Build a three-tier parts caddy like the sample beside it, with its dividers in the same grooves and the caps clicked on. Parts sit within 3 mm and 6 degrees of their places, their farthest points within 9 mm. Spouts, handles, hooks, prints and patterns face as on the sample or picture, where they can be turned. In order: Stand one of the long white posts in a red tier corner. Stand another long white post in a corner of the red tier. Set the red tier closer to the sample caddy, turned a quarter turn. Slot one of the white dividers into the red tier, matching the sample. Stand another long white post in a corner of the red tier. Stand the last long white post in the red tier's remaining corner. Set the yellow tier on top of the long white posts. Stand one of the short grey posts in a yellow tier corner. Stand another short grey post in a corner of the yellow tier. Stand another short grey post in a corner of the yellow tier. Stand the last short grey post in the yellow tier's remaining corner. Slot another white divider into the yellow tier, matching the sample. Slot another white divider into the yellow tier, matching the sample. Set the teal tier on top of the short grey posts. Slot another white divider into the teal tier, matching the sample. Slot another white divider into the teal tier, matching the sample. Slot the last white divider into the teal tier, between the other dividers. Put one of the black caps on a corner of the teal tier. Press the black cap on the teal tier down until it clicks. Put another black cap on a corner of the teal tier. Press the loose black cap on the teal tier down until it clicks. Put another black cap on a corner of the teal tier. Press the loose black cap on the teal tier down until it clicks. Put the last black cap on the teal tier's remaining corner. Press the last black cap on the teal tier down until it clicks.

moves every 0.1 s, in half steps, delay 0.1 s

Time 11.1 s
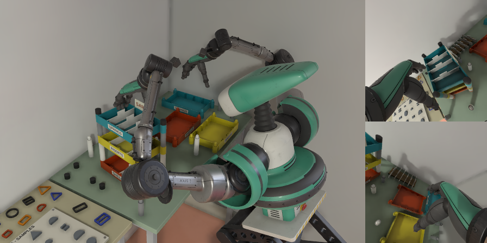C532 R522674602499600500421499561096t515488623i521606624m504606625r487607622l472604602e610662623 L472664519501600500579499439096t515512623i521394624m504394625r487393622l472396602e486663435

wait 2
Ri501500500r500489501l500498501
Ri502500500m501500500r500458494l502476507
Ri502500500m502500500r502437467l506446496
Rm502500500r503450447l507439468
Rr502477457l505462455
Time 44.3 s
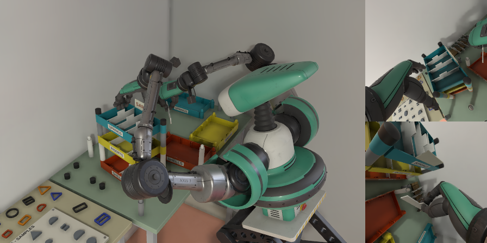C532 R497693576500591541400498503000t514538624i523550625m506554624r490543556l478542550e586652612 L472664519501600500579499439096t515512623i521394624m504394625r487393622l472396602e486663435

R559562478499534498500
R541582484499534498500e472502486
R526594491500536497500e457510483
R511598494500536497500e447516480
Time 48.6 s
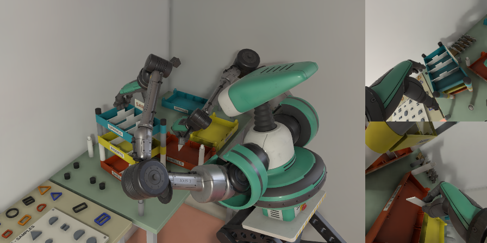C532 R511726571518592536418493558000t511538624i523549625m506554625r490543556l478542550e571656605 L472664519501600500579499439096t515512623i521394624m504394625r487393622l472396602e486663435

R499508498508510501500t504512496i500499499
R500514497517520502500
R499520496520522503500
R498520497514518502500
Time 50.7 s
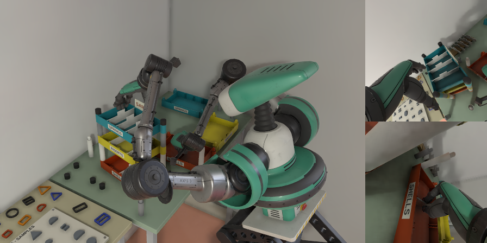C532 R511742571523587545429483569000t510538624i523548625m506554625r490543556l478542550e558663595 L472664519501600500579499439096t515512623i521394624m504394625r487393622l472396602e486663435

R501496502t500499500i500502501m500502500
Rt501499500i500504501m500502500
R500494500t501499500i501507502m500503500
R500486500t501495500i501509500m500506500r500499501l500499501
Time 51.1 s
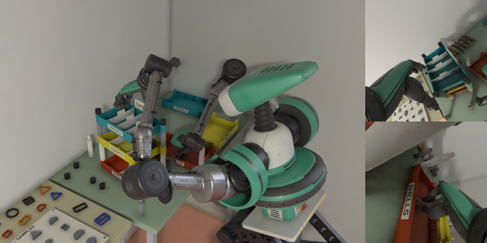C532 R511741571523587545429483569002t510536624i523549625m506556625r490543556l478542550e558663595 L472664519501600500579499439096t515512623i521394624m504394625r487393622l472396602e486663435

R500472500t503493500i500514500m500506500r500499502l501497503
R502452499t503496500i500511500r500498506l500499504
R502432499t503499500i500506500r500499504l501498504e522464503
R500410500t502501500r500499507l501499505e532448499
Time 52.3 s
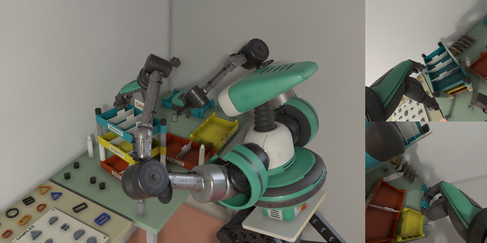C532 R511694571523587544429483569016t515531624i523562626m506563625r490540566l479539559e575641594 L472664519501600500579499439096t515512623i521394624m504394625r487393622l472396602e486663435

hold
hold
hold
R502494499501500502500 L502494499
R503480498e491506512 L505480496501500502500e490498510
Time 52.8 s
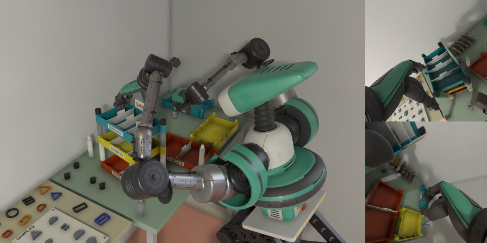C532 R511692571523586545429483569016t515531624i523562626m506563625r490540566l479539559e575640594 L472664519501600500579499439096t515512623i521394624m504394625r487393622l472396602e486663435

R503462498501500502500e485506519 L505460496e487488515
R503448498e490490513 L506446498e491472517
R503442498e500474503 L506440498e493468520
R503442498e505468496 L502442499500500500500e496468521
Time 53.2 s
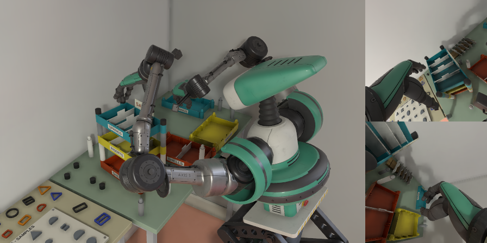C532 R512682570522586545430482569016t515531624i523562626m506563625r490540566l479539559e574638596 L473654519500600500579500439096t515512623i521394624m504394625r487393622l472396602e484659438

R500456500e505468496 L498456501e498472511
R498460501e505466496 L498462501e502470509
R498458501e506462495 L498458501e503466508
R500456500e508462494 L498456501e503466510
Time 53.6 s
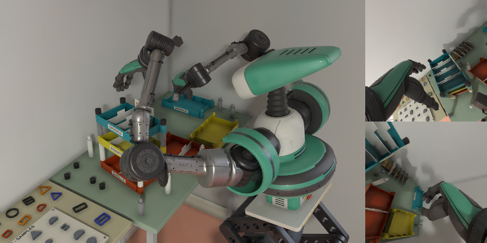C532 R512672570522586545430482569016t515531624i523562626m506563625r490540566l479539559e575631595 L472644519500600500579500439096t515512623i521394624m504394625r487393622l472396602e484652441

R500464500e505468496 L498462501e501474512
R498468501e505470496 L497468502e500478513
R497476502e505470496 L495476504499500498500e501482512
R497490502499500498500 L497490502e498496514
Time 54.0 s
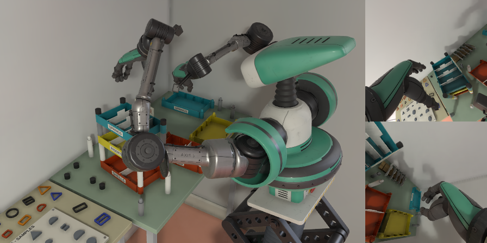C532 R512665571522586545430482569016t515531624i523562626m506563625r490540566l479539559e576626594 L472638519500600500579500439096t515512623i521394624m504394625r487393622l472396602e484648443

R498500501 L500500503e495510514
Le496512508
hold
hold
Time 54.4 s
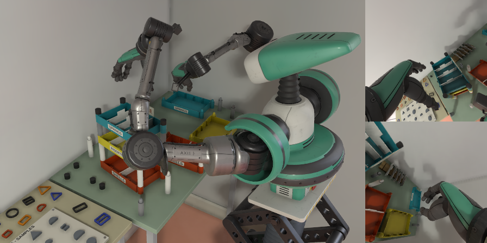C532 R511666571523586545429483569016t515531624i523562626m506563625r490540566l479539559e576624594 L472638520501600500579499439096t515512623i521394624m504394625r487393622l472396602e484648445

hold
L502496499 B499505491
B498515475
B498525459
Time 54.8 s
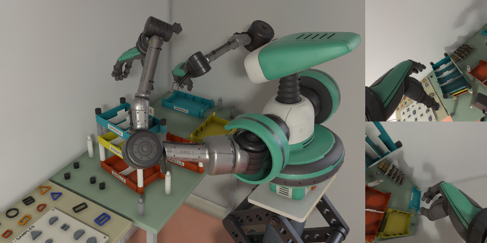C532 R512665572523587544431483570016t515531624i523562626m506563625r490540566l479539559e577624594 L472637521500600499578499438096t515512623i521394624m504394625r487393622l472396602e483648445

B498529454
B498524462
B498513479
hold
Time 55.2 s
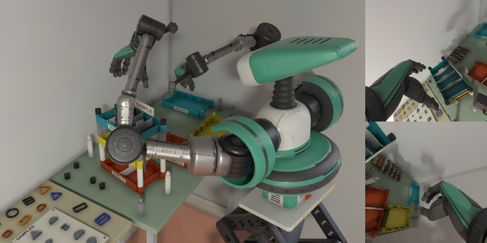C532 R514665571529586542439483577016t515531624i523562626m506563625r490540566l479539559e582624587 L468638525501600500571499429096t515512623i521394624m504394625r487393622l472396602e472648451

hold
hold
hold
hold
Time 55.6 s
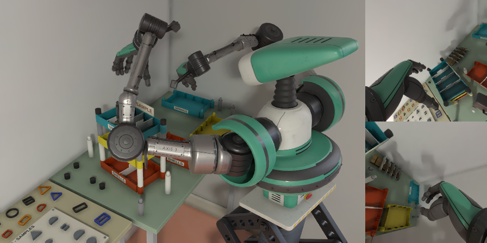C532 R516665573528587541439483578016t515531624i523562626m506563625r490540566l479539559e583624587 L470637527500600499571499429096t515512623i521394624m504394625r487393622l472396602e472648451

hold
hold
hold
hold
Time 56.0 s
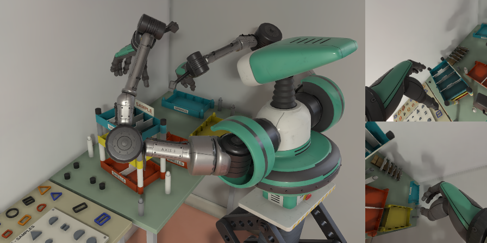C532 R515665572529586541439483577016t515531624i523562626m506563625r490540566l479539559e583624586 L469637526501600499571499429096t515512623i521394624m504394625r487393622l472396602e472648451

hold
E499507
E496528
E493554
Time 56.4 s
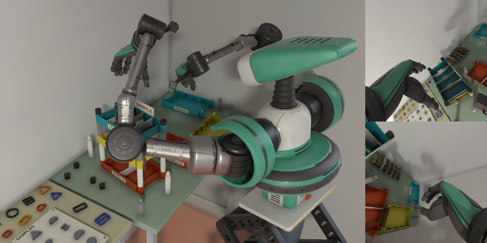C532 R515665572529586541439483577016t515531624i523562626m506563625r490540566l479539559e583624586 L469638526501600499571499429096t515512623i521394624m504394625r487393622l472396602e472648451

E491570
E492564
hold
hold
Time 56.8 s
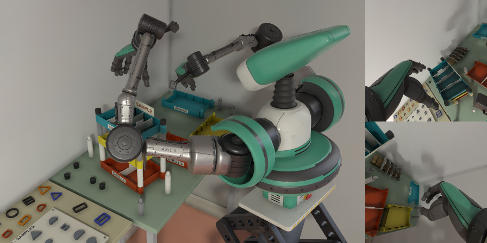C532 R515665572529586541439483577016t515531624i523562626m506563625r490540566l479539559e583624586 L469638526501600499571499429096t515512623i521394624m504394625r487393622l472396602e472648451

hold
hold
hold
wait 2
R513496512e519486504
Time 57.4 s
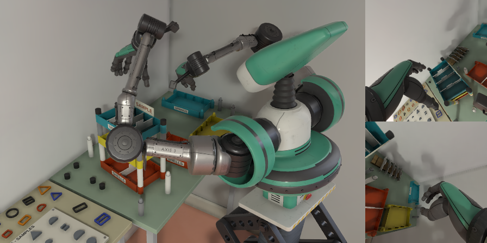C532 R515665572529586541439483577016t515531624i523562626m506563625r490540566l479539559e583624586 L469638526501600499571499429096t515512623i521394624m504394625r487393622l472396602e472648451

R528490526e541470508
R548482548e571454512
R565476563e597446513
R575474572e611448510
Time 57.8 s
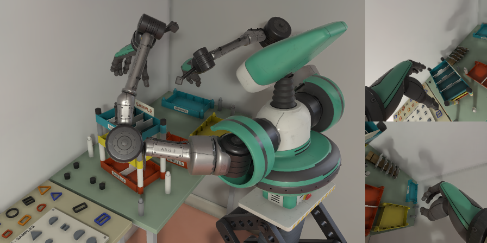C532 R524663581528586542439483577016t515531624i523562626m506563625r490540566l479539559e596616589 L469638526501600499571499429096t515512623i521394624m504394625r487393622l472396602e471648451

R578472575e612470517
R579472576e610498526
R578472578e606518530
R578474578e601528526
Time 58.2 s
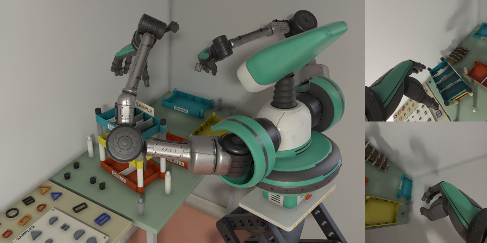C532 R540657596528587541439483577016t515531624i523562626m506563625r490540566l479539559e619614593 L469638526501600499571499429096t515512623i521394624m504394625r487393622l472396602e472648451

R578472578e600532519
R576474574e590544518
R569476567
R554482553
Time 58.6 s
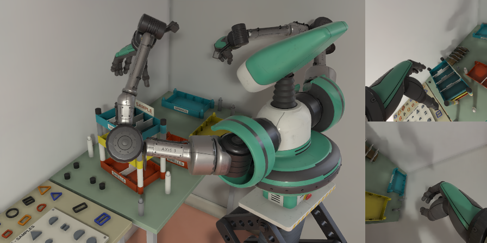C532 R553653609528587541439483577016t515531624i523562626m506563625r490540566l479539559e634619596 L470637526501600499571499429096t515512623i521394624m504394625r487393622l472396602e472648451

R537486537
R519492518
hold
hold
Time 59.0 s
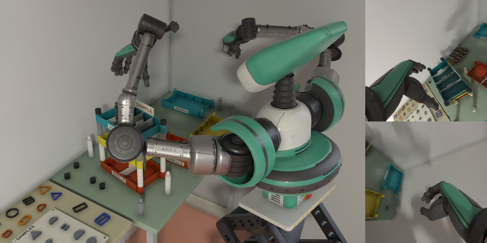C532 R560650616528586541439483577016t515531624i523562626m506563625r490540566l479539559e643626598 L470637526501600499571499429096t515512623i521394624m504394625r487393622l472396602e472648451

hold
hold
Le504486481
Le506474470
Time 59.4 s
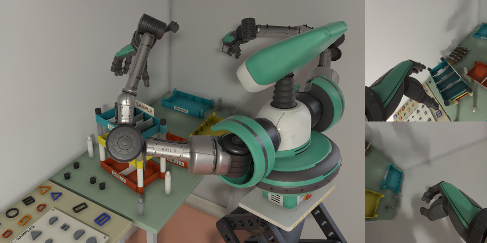C532 R560650616529586542439483577016t515531624i523562626m506563625r490540566l479539559e643625598 L469638527501600499571499429096t515512623i521394624m504394625r487393622l472396602e472647450

Re500500500 Le511466464
Le513466468
Le514466467
Le516466468
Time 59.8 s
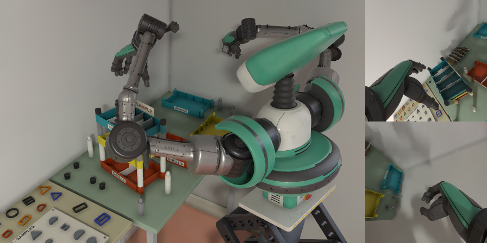C532 R560650616529586542439483577016t515531624i523562626m506563625r490540566l479539559e643626598 L470638526501600499571499429096t515512623i521394624m504394625r487393622l472396602e474641443

Le516468471
Le515474475
hold
hold
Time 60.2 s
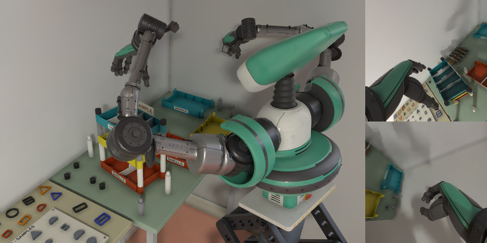C532 R560650616529586542439483577016t515531624i523562626m506563625r490540566l479539559e643625598 L470637526501600500571499429096t515512623i521394624m504394625r487393622l472396602e477635439

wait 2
Lr500504501
Li501500500m501500500r500524499l501512505
Li502500500m502500500r501558481l504543504
Li502500500r502559455l507563480
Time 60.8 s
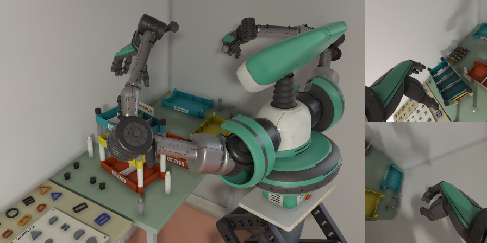C532 R560650616529586542439483577016t515531624i523562626m506563625r490540566l479539559e643625598 L470637526501600500571499429096t515512623i522395624m505394625r487410622l473403606e477635439

Lr503537450l506549456
Lr501511468l502522458
Lr501501489l500502477
Ll500499494
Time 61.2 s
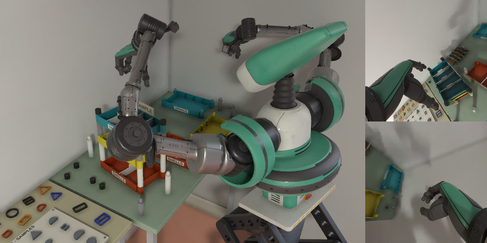C532 R560650616529586542439483577016t515531624i523562626m506563625r490540566l479539559e643625598 L469637526501600500571499429096t515512623i523394624m506394625r490460572l479462568e477635439

L496502502499502501500t500497501i501507501m500504500r500499496l501499496
L485512510500508503500t500491501i501512501m500509500
L471524522502516504500t500489501i500514501m500512500
L452540534500524506500t500489500i500512500m500512500r500500499
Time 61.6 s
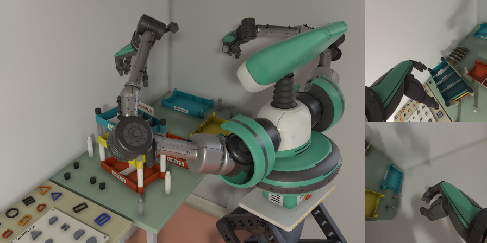C532 R560650616528586542439483577016t515531624i523562626m506563625r490540566l479539559e643625598 L468639528500600500568500427089t515506624i524404626m506400625r490460567l479461560e476637439

L438552543500532508500t500488500i500511500m500512500
L431560551500536511500t500488500i500511500m500512500
L428562551503536511500t500486500i500511500m500512500
L427562552503538511500t500488500i500506500m500512500e491522519
